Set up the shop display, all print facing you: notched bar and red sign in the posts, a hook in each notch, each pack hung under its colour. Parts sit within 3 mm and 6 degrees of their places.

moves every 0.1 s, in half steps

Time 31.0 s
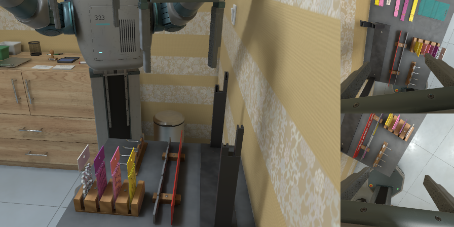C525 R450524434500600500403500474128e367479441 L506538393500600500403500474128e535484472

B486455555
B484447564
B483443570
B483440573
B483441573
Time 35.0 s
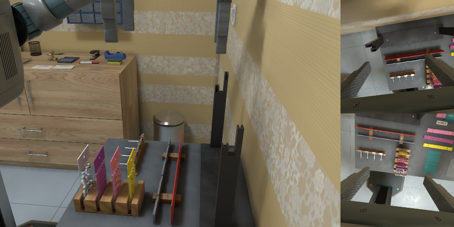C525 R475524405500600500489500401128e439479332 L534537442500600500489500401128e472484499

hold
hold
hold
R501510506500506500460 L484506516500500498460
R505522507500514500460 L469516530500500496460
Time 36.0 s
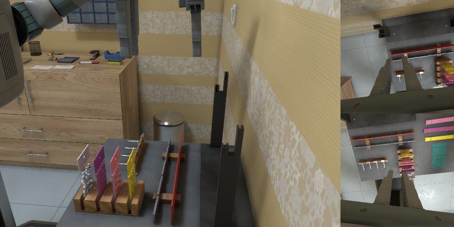C525 R479537409499600500461500408020e442482333 L519547458509600499489500401024e468482527

R521576522500548500500 L404556590497500488500e458510634
R523576521500548498500 L404554590499500490500e455514622
R521576520500548498500 L404554590499500490500
R521576520500548498500 L404554590499500490500
R521576520500548500500e523524521 L404554590499500488500
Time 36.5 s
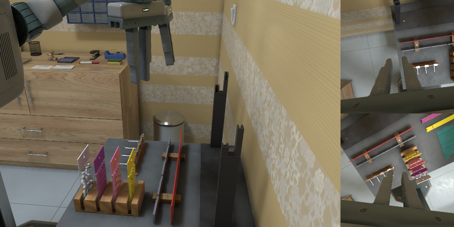C525 R484553413500600500431500427020e447487336 L500559477518598498489500401024e457484554

R521576522500548500500 L406554590499500488500
R521576520500548500500 L408552588499500488500
R521576520500548498500 L421544574499500490500e444534584
R523576519500548498500 L437536558
R523576519502548498500 L460522535
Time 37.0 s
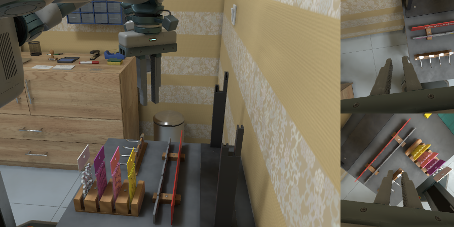C525 R488569418500600499411499455020e452492341 L484569493525597496489499401024e444491575

R522576517502548500500 L478510517502500500500
R522576517502548500500
R520576516500548500500
R518576518500548498500
R516576516500548498500e522532530
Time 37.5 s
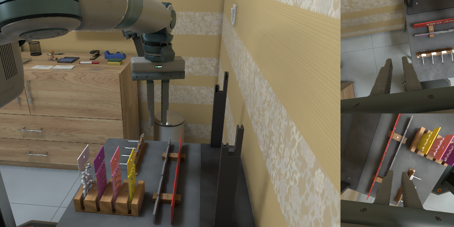C525 R493586422499600500401499489020e457500346 L482570494525597497489500401024e443492577

R514576514500544498500
R511578511500540498500
R511582509500528500500
R509588507
R505594505
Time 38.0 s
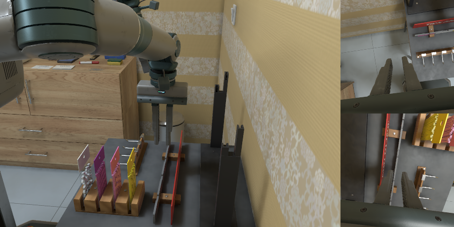C525 R496603424499600499401499511020e461508351 L482570494525597497489500401024e443492577

R502596504
R500588502502500498500
R498574500
R498548498
hold
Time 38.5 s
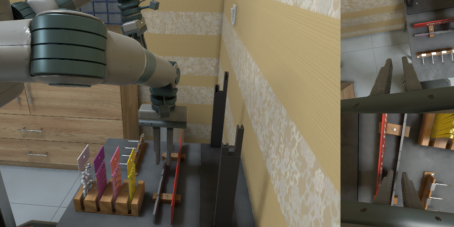C525 R497619425500600500401500511020e463519353 L482570494525597497489500401024e443492577

hold
L498498498
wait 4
R496498499 L496496497
R496496499e500496504
hold
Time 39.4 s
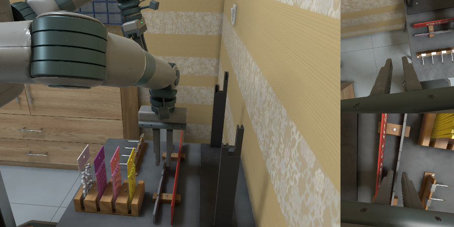C525 R496620424500600500401500511020e463520353 L482569494525597497489500401024e443492577

hold
R498498498
hold
hold
R500508498
R500518498
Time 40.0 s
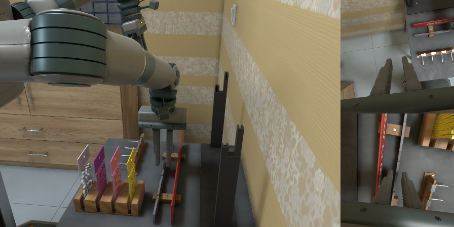C525 R497620424500600500401500511020e463519353 L482569494525597497489500401024e443492577

R500530498
R500536496
R500534496
R500526496
R498516498
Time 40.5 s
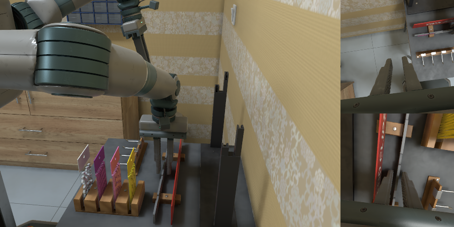C525 R497627424500600500401500511020e464524354 L482569494525597497489500401024e443492577

hold
hold
hold
R498498498500500500480
hold
hold
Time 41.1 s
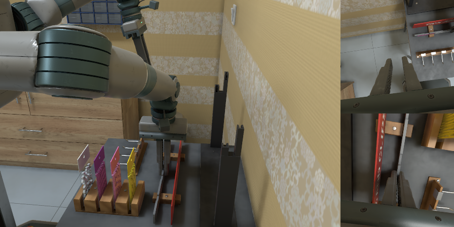C525 R497627424500600500401500511004e464525354 L482569494525597497489500401024e443492577

hold
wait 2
R498480498
R498458498
R498418500
R498388500e489430489
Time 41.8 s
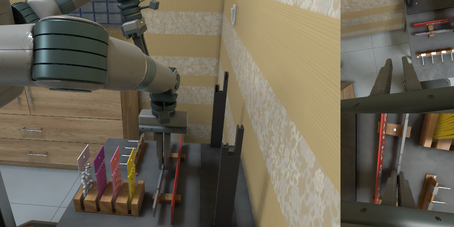C525 R497620424500600500401500511005e463521353 L482569494525597497489500401024e443492577

R504364498
R510356497
R526356495
R543360493
R561368490
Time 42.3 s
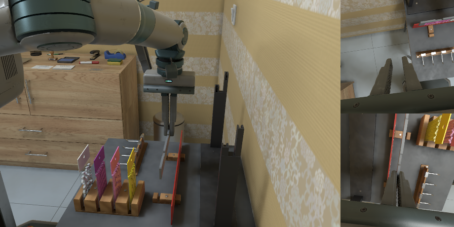C525 R502591423500600500401500511005e460505351 L482569494525597497489500401024e443492577

R575374491
R585380489
R589386489500500498500
R593402486
R595422486
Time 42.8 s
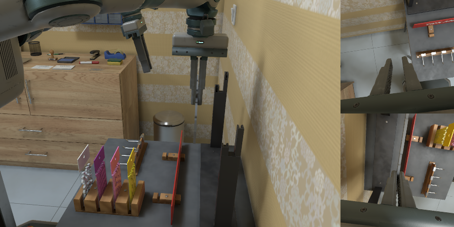C525 R520568421499600500401499511005e460498359 L482569494525597497489500401024e443492577

R591454487
R581484490
R556514493
R530528494
R509524495
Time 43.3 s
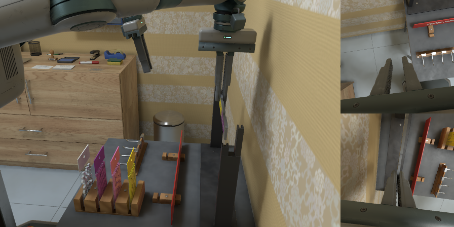C525 R534567420500600500401500511005e464501371 L482569494525597497489500401024e443492577

R500512496
hold
hold
hold
hold
hold
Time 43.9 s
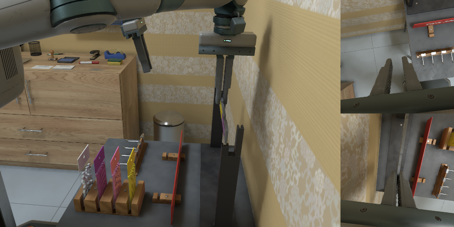C525 R534568420500600500401500511005e464502371 L482569494525597497489500401024e443492577

R496500499
R496504500
R496508500
R498510500e501504510
R498510498
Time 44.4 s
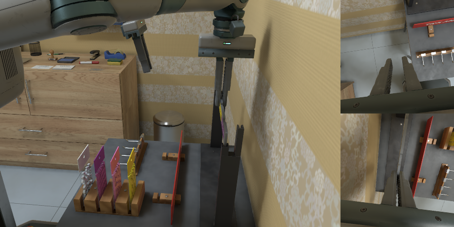C525 R534570420500600500401500511005e464503371 L482569494525597497489500401024e443492577

R498510498
R496512497
R496514499
R498512498
R498512498
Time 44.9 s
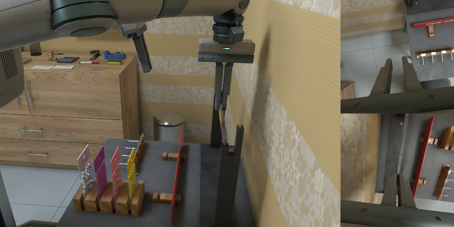C525 R534573420500600500401500511005e464503370 L482569494525597497489500401024e443492577

R498512498
R496508499
R496504499
hold
hold
hold
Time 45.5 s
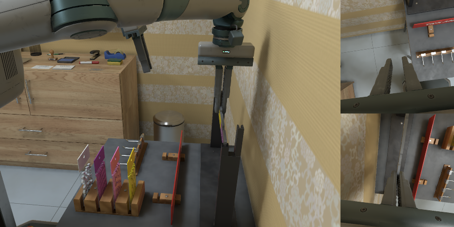C525 R534575420500600500401500511005e464504370 L482569494525597497489500401024e443492577

R498500498500500500515
hold
hold
hold
R496498497
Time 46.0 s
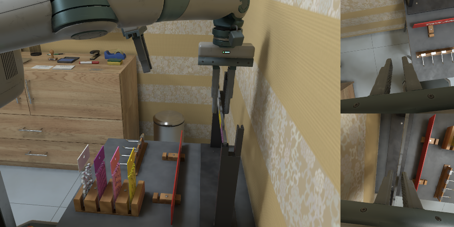C525 R534575420500600500401500511020e464504370 L482569494525597497489500401024e443492577

hold
hold
hold
hold
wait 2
R498478498
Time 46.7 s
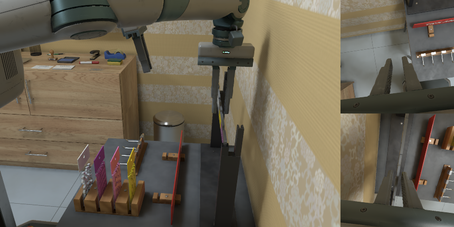C525 R534575420500600500401500511020e464504370 L482569494525597497489500401024e443492577

R496460499
R488442499
R474440501
R444454503
R416476506502500500500
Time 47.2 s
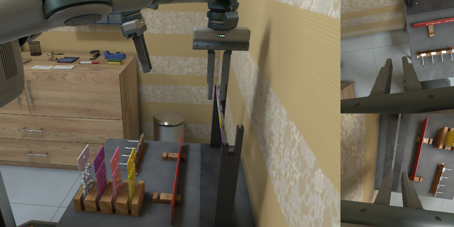C525 R529565421500600500401501511020e462499368 L482569494525597497489500401024e443492577

R404508508510500499500
R406538510518500500500
R425574509530500498500
R441602509540500497500e484574389
R455620508546500496500e482598387
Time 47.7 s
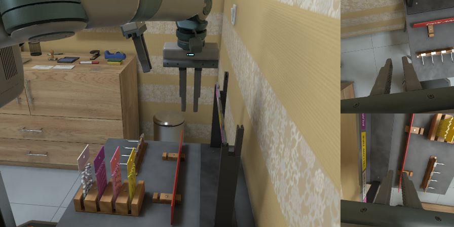C525 R513577423503599516401501511020e458501348 L482569494525597497489500401024e443492577

R461626507548500496500e479612394
R467622506544500497500
R472616505536500498500
R480608504524500499500
R486598502
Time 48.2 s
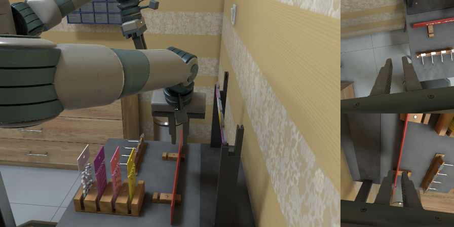C525 R508602424505591541401500511020e454523331 L482569494525597497489500401024e443492577

R492584501
R496566499
R498542498
hold
hold
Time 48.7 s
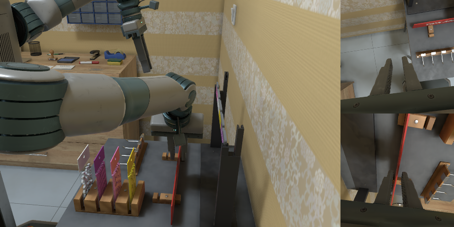C525 R507613424504591542401500511020e454532330 L482569494525597497489500401024e443492577

hold
hold
R498516498
R498532498
R498544498e503524508
R498540498
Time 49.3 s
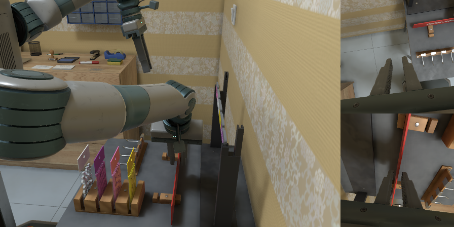C525 R507618424504591542401500511020e454534331 L482569494525597497489500401024e443492577

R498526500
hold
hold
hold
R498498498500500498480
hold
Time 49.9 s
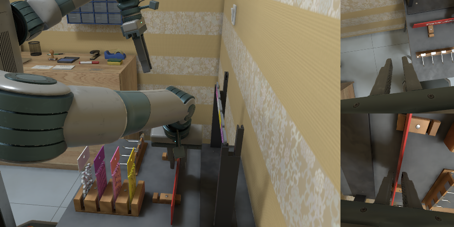C525 R507621424505591542401500511018e454535331 L482569494525597497489500401024e443492577

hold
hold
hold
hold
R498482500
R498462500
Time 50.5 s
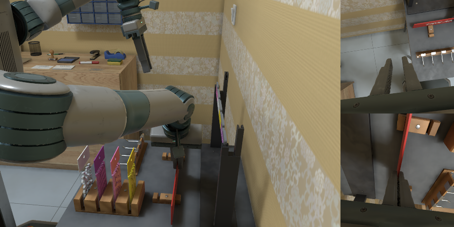C525 R507620424505591542401501511002e454535331 L482569494525597497489500401024e443492577

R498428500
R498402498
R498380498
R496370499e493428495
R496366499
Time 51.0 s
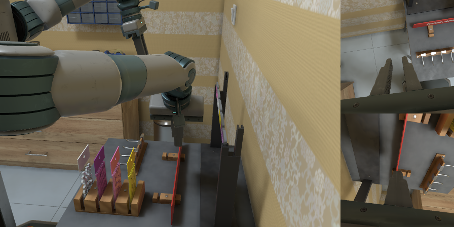C525 R507599424506591542401501511000e453525329 L482569494525597497489500401024e443492577

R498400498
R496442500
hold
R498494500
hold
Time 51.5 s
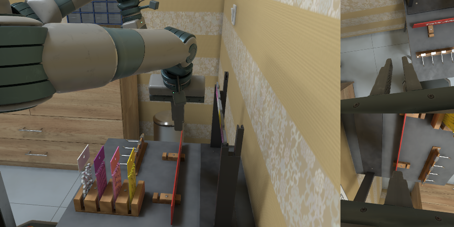C525 R507589424505591542401501511000e452517329 L482569494525597497489500401024e443492577

R498502498500500500520
R496516499
R498536498
R498560500
R500576500
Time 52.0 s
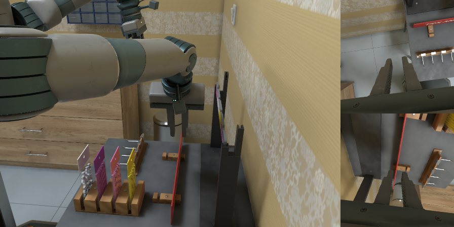C525 R507596424505591542401500511020e453520329 L482569494525597497489500401024e443492577

R498586498
R498584498
R498574498
R498560500
R498536500
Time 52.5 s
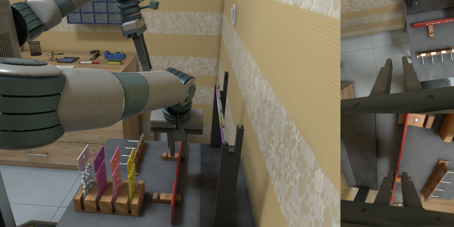C525 R507611424505591542401500511020e454530330 L482569494525597497489500401024e443492577

hold
hold
hold
R498500498
R498510498
R498520498502500502500
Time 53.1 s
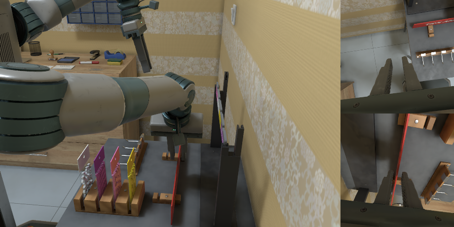C525 R507614424505591542401501511020e454532330 L482569494525597497489500401024e443492577

R498530498e503518506
R500534498
R500532498
R498528498
hold
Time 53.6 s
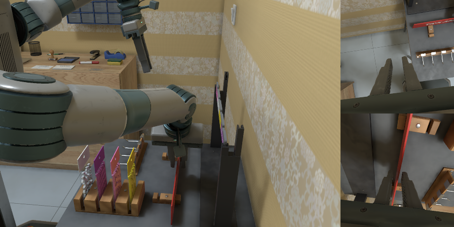C525 R508620424504590543401499511020e454535331 L482569494525597497489500401024e443492577

hold
hold
R498500500500500500480
hold
hold
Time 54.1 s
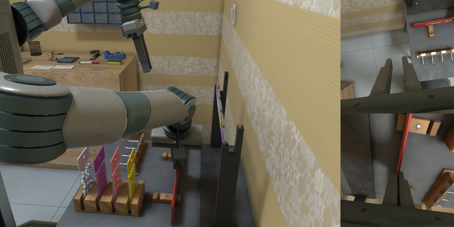C525 R507621424504590543401499511002e454536331 L482569494525597497489500401024e443492577

hold
hold
R498498498
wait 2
R498482498
R498464498
R498428500
R498402498
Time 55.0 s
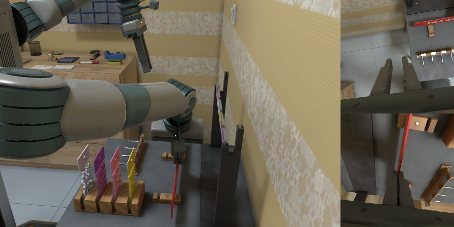C525 R507614424504590543401500511002e454533330 L482569494525597497489500401024e443492577

R498378498
R498368498
R498364498500500500500e494426499
R500362500
R504364498
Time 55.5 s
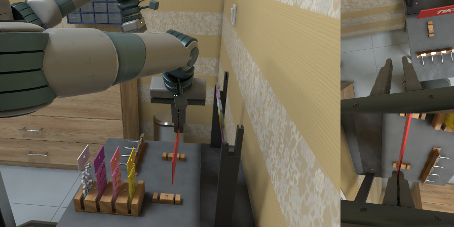C525 R508587424505590542401500511002e452519329 L482569494525597497489500401024e443492577

R510364499
R520366498
R534368496
R549376492e509448539
R563384490e515450553
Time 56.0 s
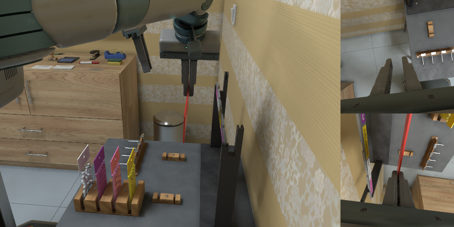C525 R514561423504590543401499511002e452506332 L482569494525597497489500401024e443492577

R577398490
R589412489
R593438488
R591464489
R581490490
